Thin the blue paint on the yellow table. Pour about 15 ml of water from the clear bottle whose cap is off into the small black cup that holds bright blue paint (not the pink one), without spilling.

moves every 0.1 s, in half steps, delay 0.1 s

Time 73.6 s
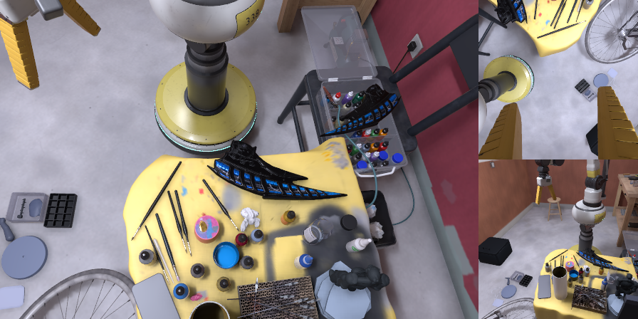C568 R442626339500600500445500416111e491523429

hold
R505504493
R511512483496502502500
R519518472494504501500
R526522467494504501500
R535528458491504500500
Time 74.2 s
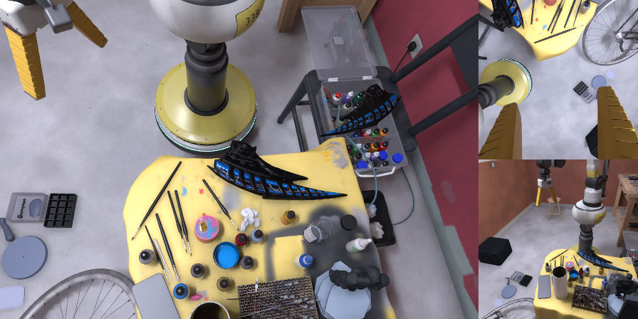C568 R446629334499600497443497418111e491524426

R549536446488506499462
R559542439487508500500
R565546438486508498500
R569544438485508497500
R574542442485508497500
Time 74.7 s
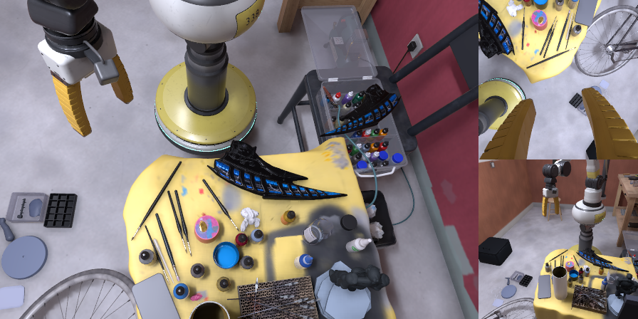C568 R460640319499599486438488422073e492526419

R580542446484508495500
R582542449483508493500
R582540454485508492500
R585538459487510491500
R589538463486508489500
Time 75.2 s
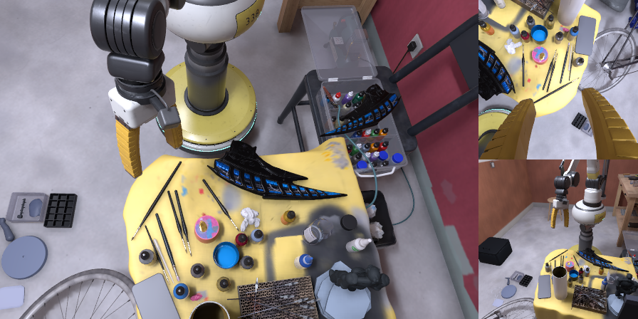C568 R484653304502596472431481431073e497530408

R593538466485508488500
R591534471486508487500
R594534477486508487500
R596534482488506486500
R596532485488506486500
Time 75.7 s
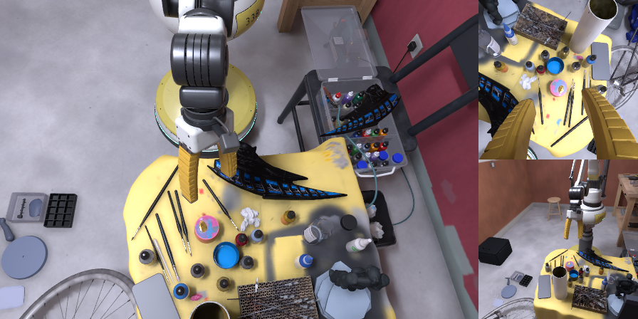C568 R508662296509591460424480438073e502534401

R596530489489508483500
R598530495491506482500
R598530499491506482500
R598530504492506479500
R598530508492504479500
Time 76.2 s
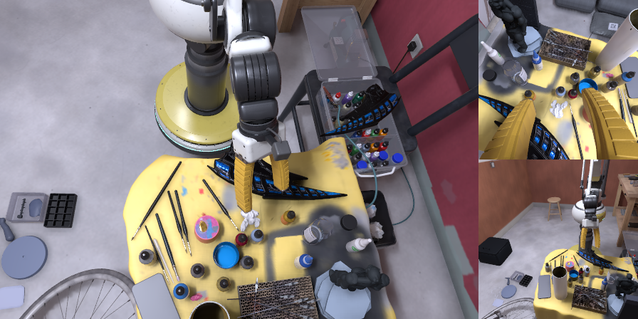C568 R535671294519585450417486446073e512539394

R598532511494504479500
R590536510494504480500
R579540505496504484500
R559540497498502487500
R540542491
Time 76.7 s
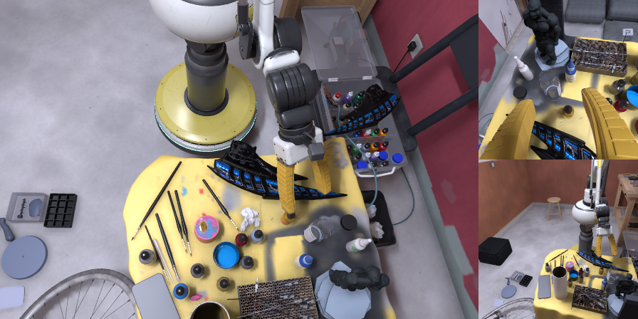C568 R560681296530577444413498450073e523548386

R520536487501500497500
R510528488
R505516493
hold
hold
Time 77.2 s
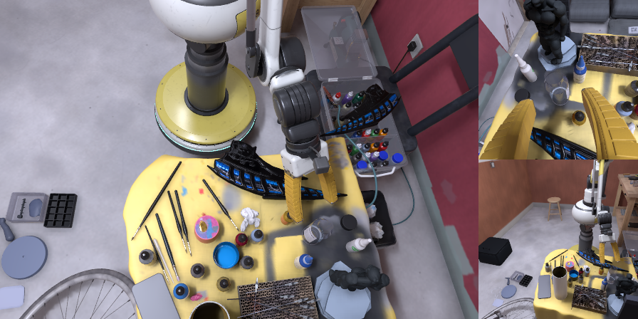C568 R564688294531577444413500451073e527556380

R500502500
R503508496499500498500
R505516493499502498500
R509528487496506497500
R512538480496506497500
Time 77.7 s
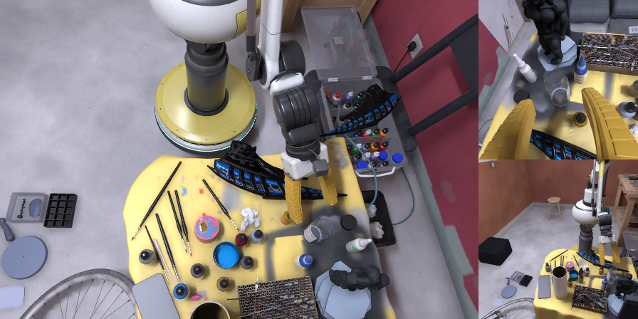C568 R565691292532576443413500452073e528558379

R515544472496506497500
R518546469496506497500
R517542471497504499500
R514534475
R509524482
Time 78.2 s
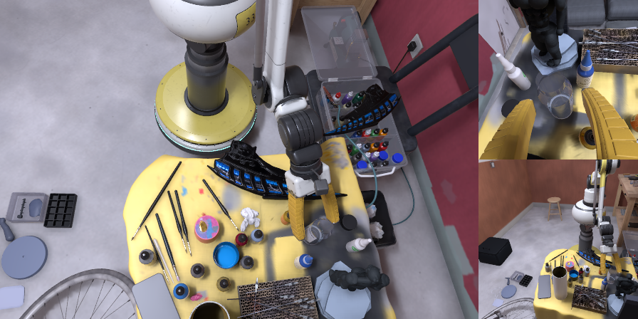C568 R569702285530573439410500456073e532571372

R505516488
R504506494
hold
hold
R500500500500500500465
hold
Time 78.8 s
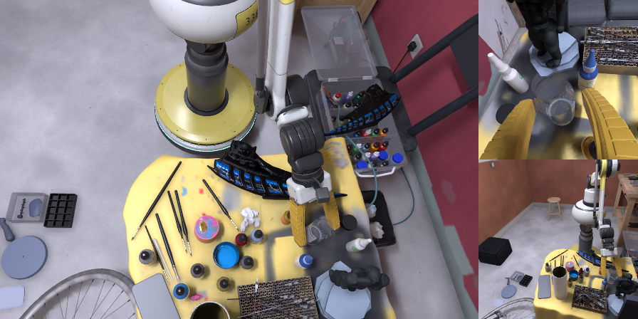C568 R571705283530573439410500456073e533575370

hold
hold
hold
hold
hold
hold
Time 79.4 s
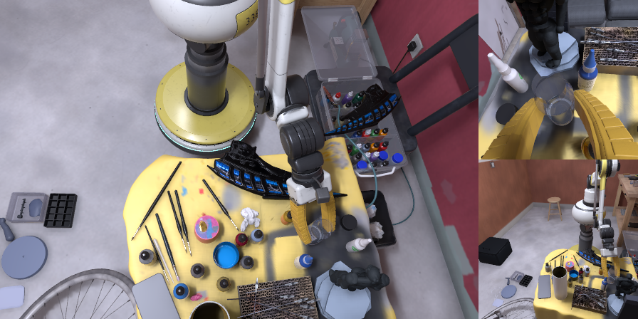C568 R570705283530573439410500456044e533575370

R500500500500500500492
hold
hold
hold
R500502500500500500504
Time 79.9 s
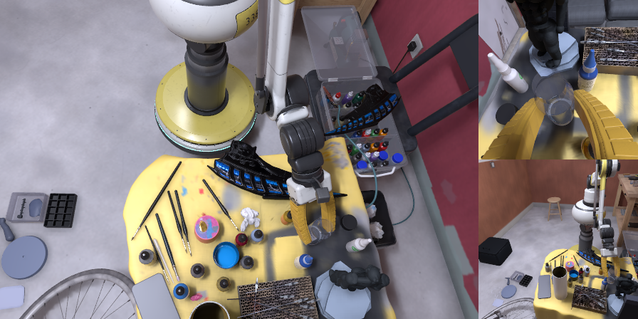C568 R570705283530573439410500456044e533575370

hold
hold
R500490500
R500478500
R498462501504500503500
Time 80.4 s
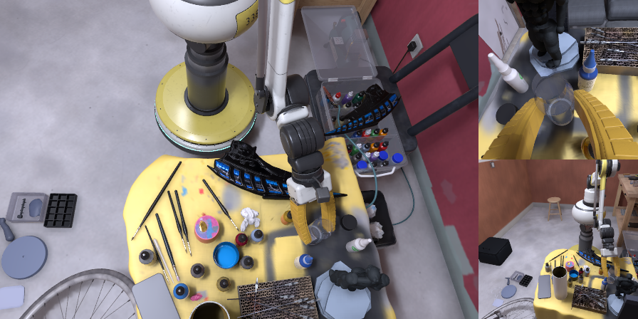C568 R571704283530573439410500456044e533574370

R496448500507496505500
R491444500513492512500
R487444500517490516500
R478452500520490521500
R470460498521488523500
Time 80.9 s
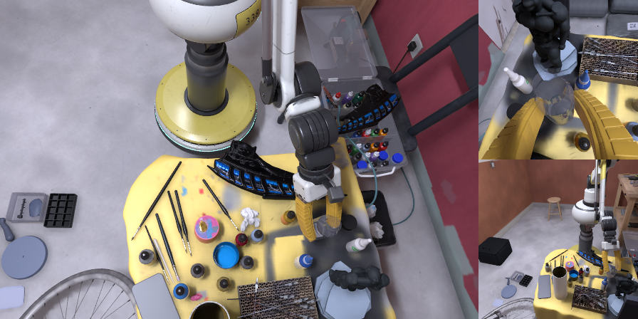C568 R569691283526581448413497451044e530561377

R458466497521488523500
R449474497521488523500
R439480495520488526500
R431484493520488526500
R422490493520488526500
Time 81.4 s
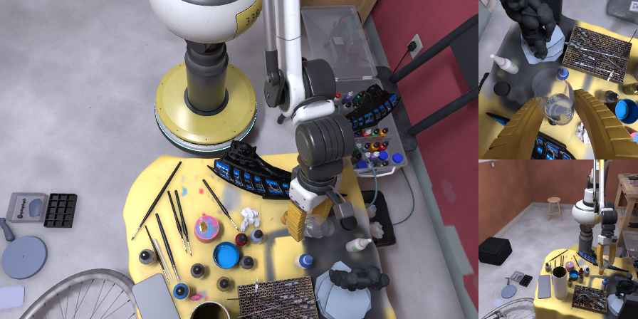C568 R554682282509595470422489439044e524555380

R413494493519488528500
R408500491519488528500
R403504491517488529500
R401510490516488528500
R401514490515488530500
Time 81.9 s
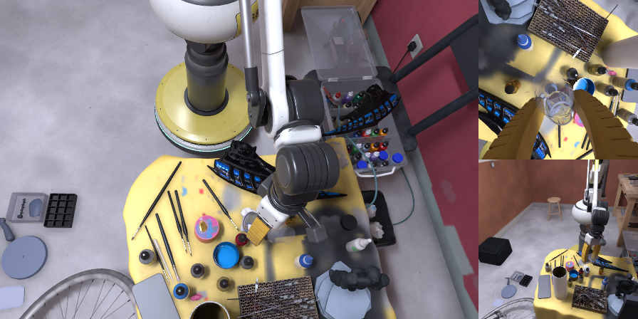C568 R532681280489599487432483428044e520559376

R402520489515488530500
R405522490515488530500
R418524493513488529500
R429528493511490530500
R447528493511490526500
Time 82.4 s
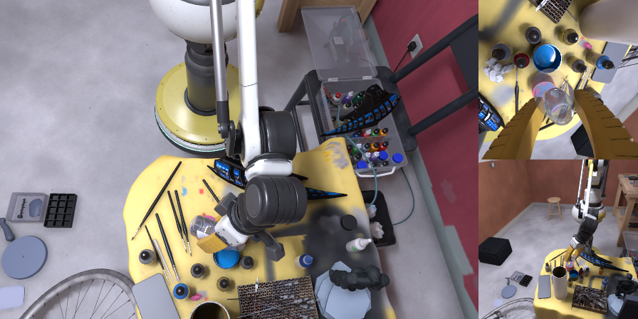C568 R506686278465594498446478418044e516569369

R463526494509492522500
R479522498506492520500
R488520499505494515500
R493516499503496510500
R497510499502498508500
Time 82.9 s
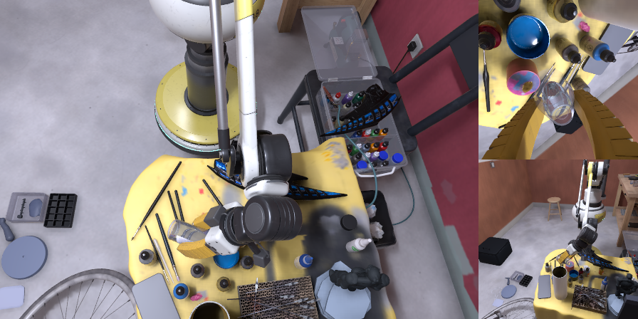C568 R496693277447585502457476413044e517580364

R500504500
hold
hold
hold
hold
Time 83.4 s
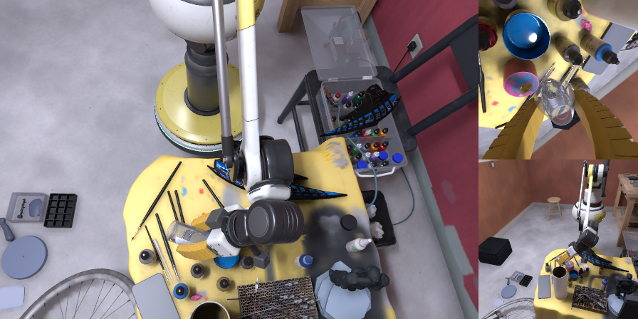C568 R496694277444583503459475412044e518582363

hold
hold
R500504500501498502500
R500506500503498505500
R500508500504500507500
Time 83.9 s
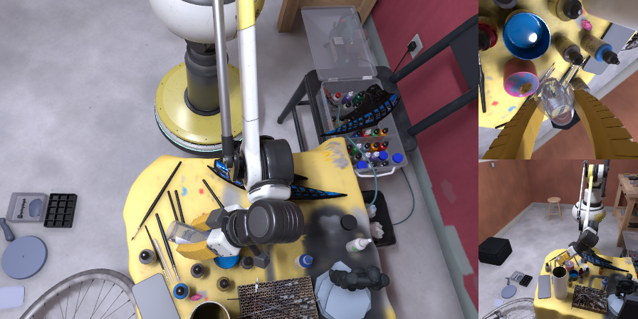C568 R496694277444583502460475412044e518583363

R502512499503502510500
R502510499504500512500
R502510499505500513500
R500506500505500513500
R500504500505500513500
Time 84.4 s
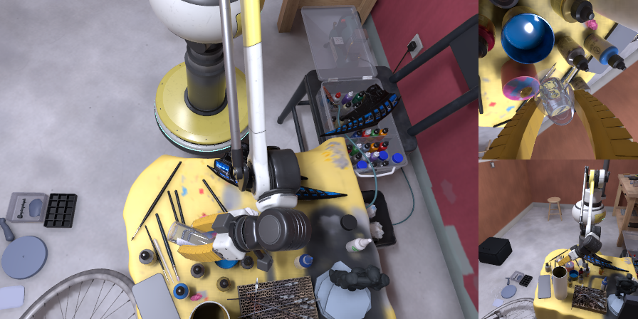C568 R496697276436577506462475411044e521590361

R500504500504500512500
R502502499505500511500
R500502500505500509500
R500502500502500508500
R500500500
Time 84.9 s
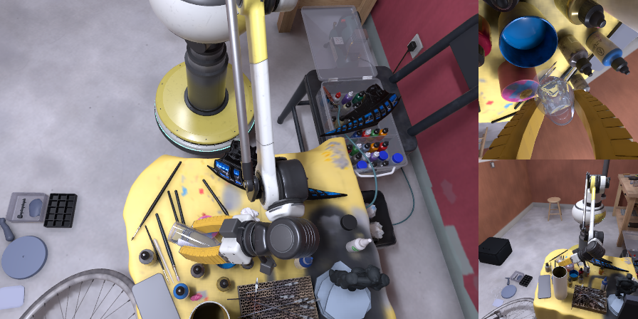C568 R496698276428569509465475410044e523598360

R500498500502500504500
R500498500
hold
hold
R500498500
